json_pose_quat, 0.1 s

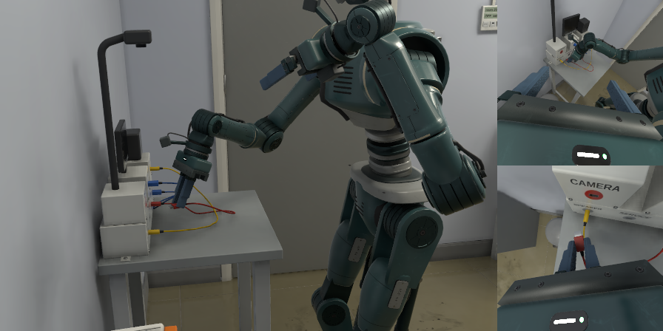R 534 16 117, 39 16 -91, 38 -93 -1, 16. L 316 280 447, 45 -74 -50, -84 -54 3, 110. Base. Camera 554 1237 576, -15 -94 -29, -99 17 -2
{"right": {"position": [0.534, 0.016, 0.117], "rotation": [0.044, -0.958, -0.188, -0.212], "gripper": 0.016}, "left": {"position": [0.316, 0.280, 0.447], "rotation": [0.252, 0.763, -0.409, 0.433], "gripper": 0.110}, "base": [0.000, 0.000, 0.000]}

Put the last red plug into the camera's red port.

{"right": {"position": [0.540, 0.014, 0.125], "rotation": [0.028, -0.970, -0.112, -0.215], "gripper": 0.000}, "left": {"position": [0.315, 0.280, 0.447]}}
